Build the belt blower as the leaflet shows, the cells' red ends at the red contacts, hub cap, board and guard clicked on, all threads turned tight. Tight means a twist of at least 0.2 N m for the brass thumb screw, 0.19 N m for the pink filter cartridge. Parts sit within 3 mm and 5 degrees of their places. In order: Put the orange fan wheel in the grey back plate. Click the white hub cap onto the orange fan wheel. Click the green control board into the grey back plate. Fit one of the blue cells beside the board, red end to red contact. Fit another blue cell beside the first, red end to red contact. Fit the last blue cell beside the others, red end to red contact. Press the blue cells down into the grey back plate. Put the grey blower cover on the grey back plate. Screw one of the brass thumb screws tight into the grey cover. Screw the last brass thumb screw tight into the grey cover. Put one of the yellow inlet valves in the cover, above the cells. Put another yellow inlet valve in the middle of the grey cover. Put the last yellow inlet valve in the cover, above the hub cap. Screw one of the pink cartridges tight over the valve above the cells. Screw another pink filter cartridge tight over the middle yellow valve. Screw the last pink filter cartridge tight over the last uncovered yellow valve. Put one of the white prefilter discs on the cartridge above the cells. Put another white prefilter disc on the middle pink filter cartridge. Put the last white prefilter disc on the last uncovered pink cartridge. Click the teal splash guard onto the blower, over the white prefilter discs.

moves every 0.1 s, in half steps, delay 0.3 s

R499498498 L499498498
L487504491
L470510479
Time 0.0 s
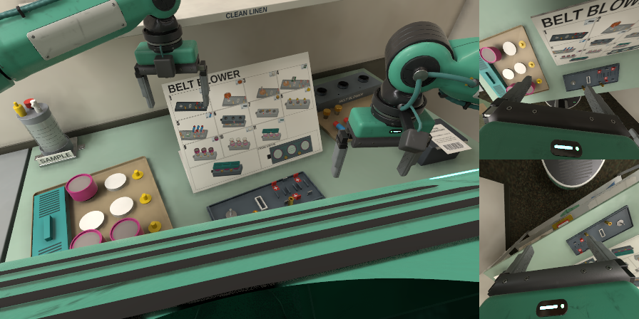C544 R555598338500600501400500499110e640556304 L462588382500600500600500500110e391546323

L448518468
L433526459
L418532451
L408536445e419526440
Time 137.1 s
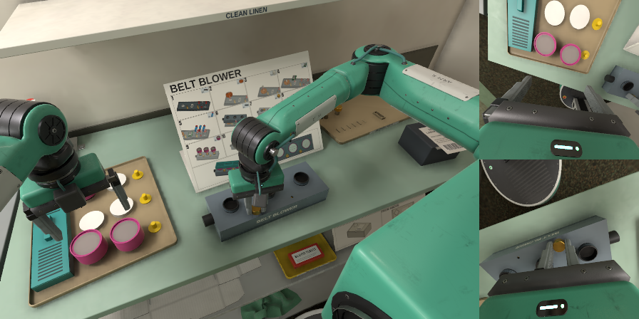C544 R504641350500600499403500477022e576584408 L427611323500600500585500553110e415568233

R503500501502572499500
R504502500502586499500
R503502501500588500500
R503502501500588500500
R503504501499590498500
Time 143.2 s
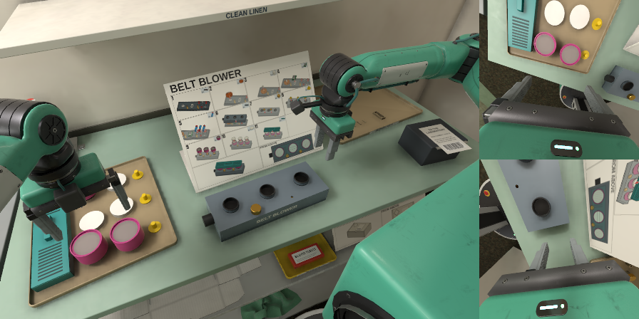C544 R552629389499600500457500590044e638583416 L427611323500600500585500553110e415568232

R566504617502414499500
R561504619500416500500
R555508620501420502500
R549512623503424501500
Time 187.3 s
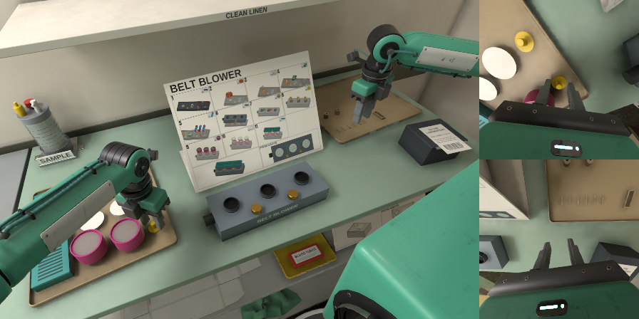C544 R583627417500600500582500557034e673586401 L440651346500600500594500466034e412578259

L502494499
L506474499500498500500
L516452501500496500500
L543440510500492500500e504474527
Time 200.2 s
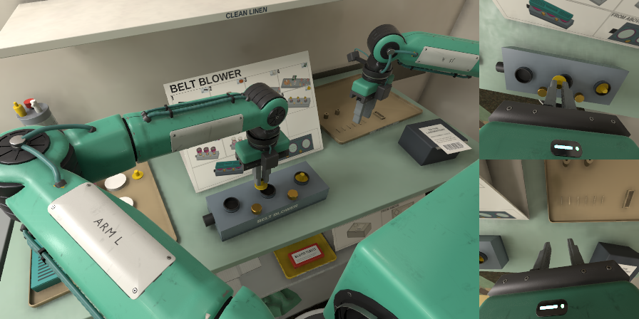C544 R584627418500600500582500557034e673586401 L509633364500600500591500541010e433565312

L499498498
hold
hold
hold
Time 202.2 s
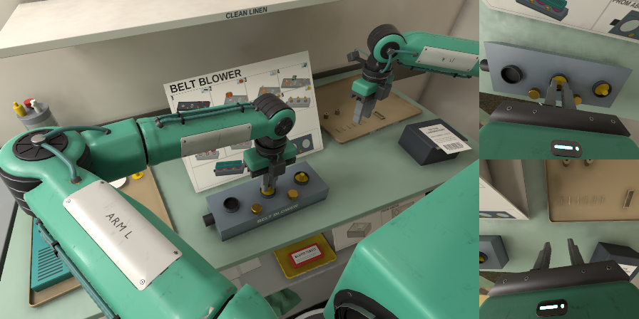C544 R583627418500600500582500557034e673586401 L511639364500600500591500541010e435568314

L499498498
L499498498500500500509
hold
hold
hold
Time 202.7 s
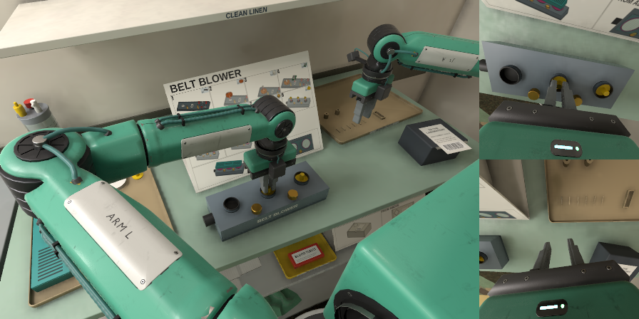C544 R583627418500600500582500557034e673586401 L511639364500600500591500541010e435568314

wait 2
L499474494500500500504
L498450487
L485430474
L466422463
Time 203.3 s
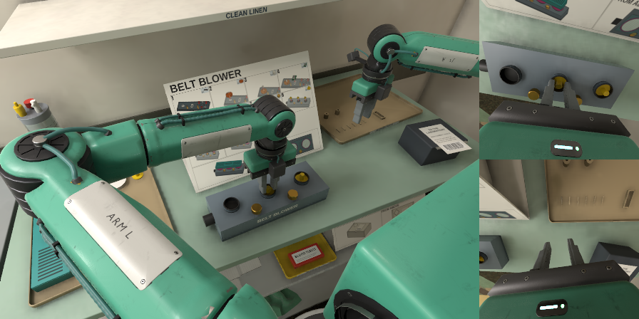C544 R583627418500600500582500557034e673586401 L511639364500600500591500541019e435568314

L435426467e461464430
L404436478e453476414
L385452492e454490411
L377468505
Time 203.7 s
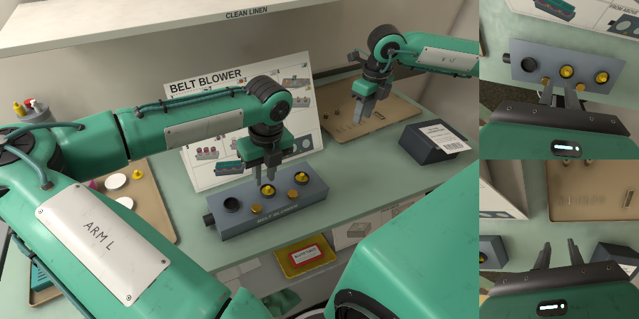C544 R584627418500600500582500557034e673586401 L508626359500600500591500541023e431562308

L376480516
L378490524
L377500531
L378510538e489516478
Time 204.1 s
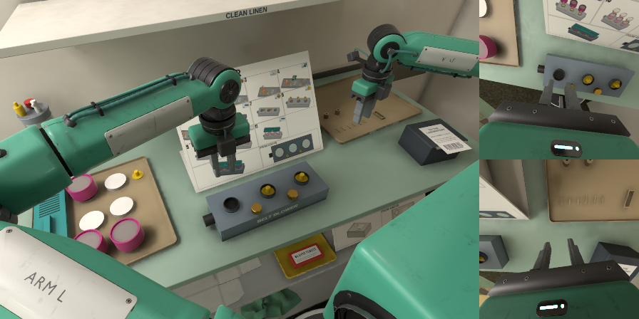C544 R583626417500600500582500557034e673586401 L486616357500600500591499541023e422559290

L383520544e496516496
L388526549e499518507
L391534554e503522519
L397540558e507524532
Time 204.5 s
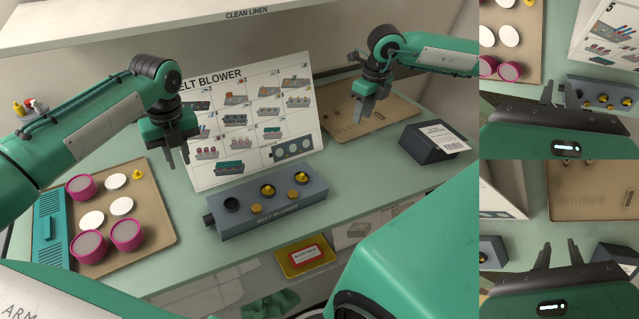C544 R583626418500600500582500557034e673586401 L460616364501600500591499541023e418563281

L401550562e512528547
L409556565e517532552
L424562562e521534561
L441566556e524534562
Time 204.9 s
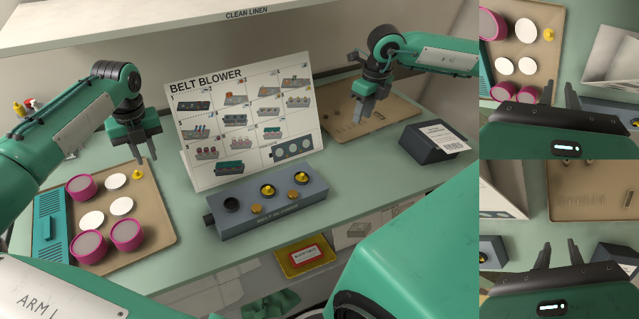C544 R583626417500600500582500557034e673586401 L436623374501600500591500541023e418567284

L461564544
L479556530
L492532515
hold
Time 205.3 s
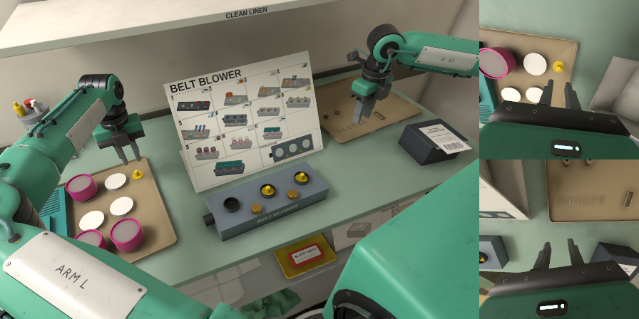C544 R583627418500600500582500557034e673586401 L418637388501600499591500541023e422573294

L502498499
hold
hold
hold
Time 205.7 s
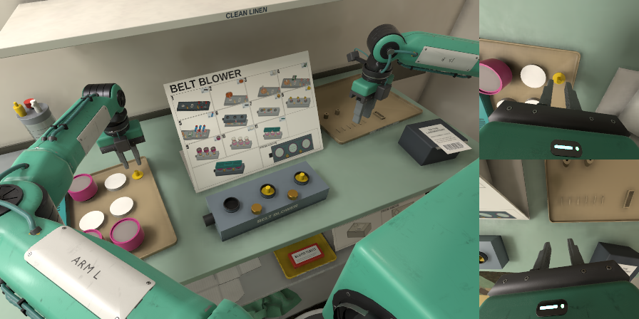C544 R583627418500600500582500557034e673586401 L416644391500600500591500541023e424577299

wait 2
L502514495
L503530492
L501536493
L501528497
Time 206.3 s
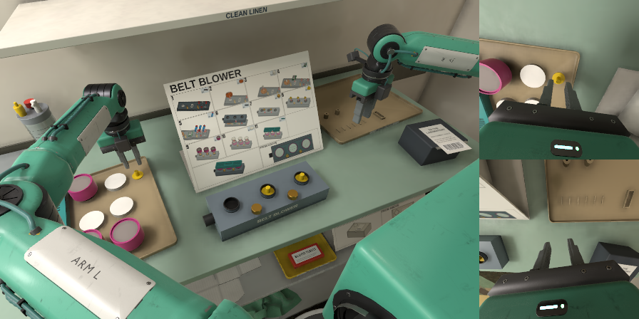C544 R583627418500600500582500557034e673586401 L416644391500600500591500541023e424577299

L501516497
hold
hold
hold
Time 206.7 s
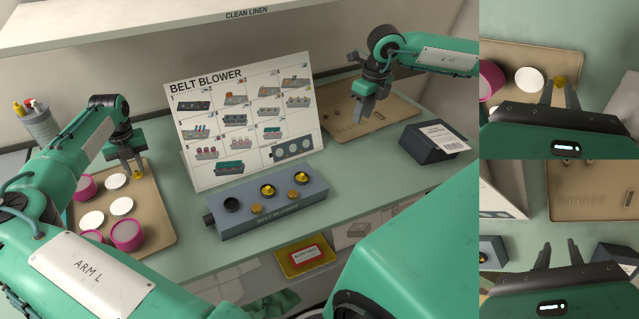C544 R583627418500600500582500557034e673586401 L416651390500600500591500541023e423581299

L500498500500502500486
hold
L501498497
L501498497502500499497
hold
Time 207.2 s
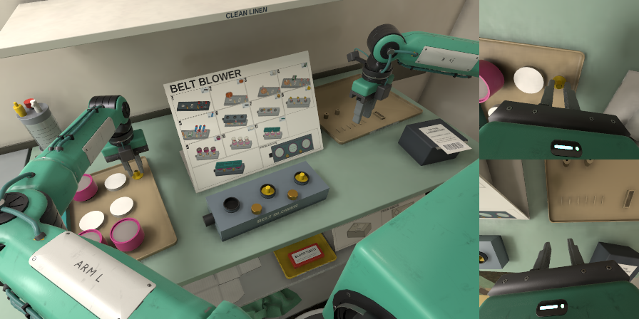C544 R583627418500600500582500557034e673586401 L416651390500600500591500541020e424581299

L501498497
L502486495
L505462491
L515440481e494466487
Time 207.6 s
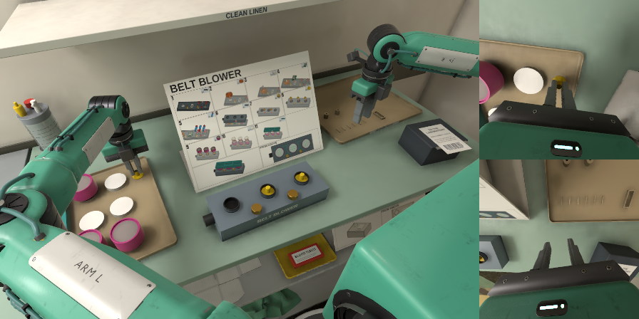C544 R583627418500600500582500557034e673586401 L416651390500600500592500540010e423581298

L532430464
L549430447
L569434432
L583442424
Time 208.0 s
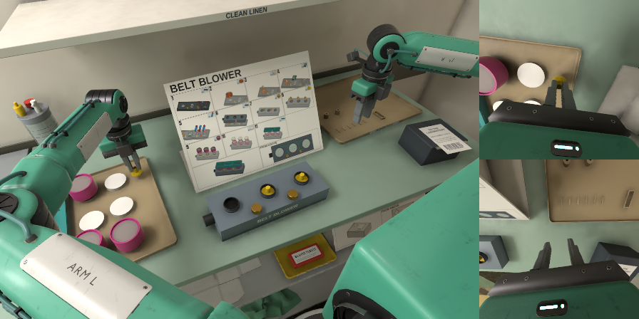C544 R583627418500600500582500557034e673586401 L417646389500600500591500540010e422577296

L591454422497500499500e486478453
L600466422e489480461
L603474425e493482468
L607484427e496488478
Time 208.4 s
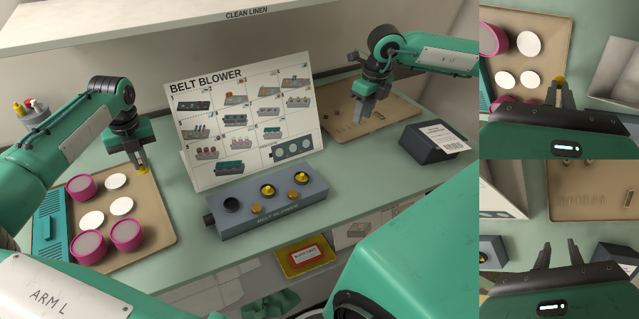C544 R583626417500600500582500557034e673586401 L431631376500600501592500540010e418571284

L609490431e499490489
L614498437
L616506445
L616518459
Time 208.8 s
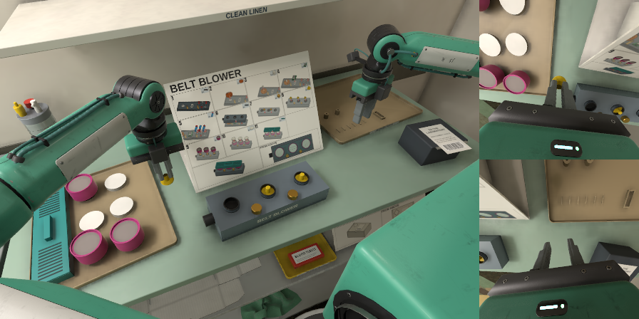C544 R583627417500600500582500557034e673586401 L452625361500600500592500540010e416567276

L607528476
L584534499
L549538518e522510558
L522532522
